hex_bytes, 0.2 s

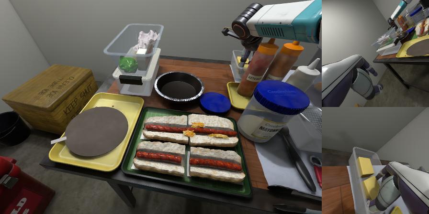R 373 313 542, 9 99 -7, 88 -4 48, 34, tips 15 7 122, 15 77 123, 6 36 86, -9 31 78, -18 32 70. L -474 205 312, 25 93 25, -65 36 -67, 10, tips 15 -27 122, 15 -68 123, 6 -36 87, -9 -31 78, -19 -32 70. Camera 1128, 0 71 70, 100 0 0

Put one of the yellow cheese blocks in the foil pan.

800800800800800800DAD80C86F7F781878F7E88017F97E48017FD7EC80E8007E6800800800800800800E41800800800800800800800800800800800800800800800
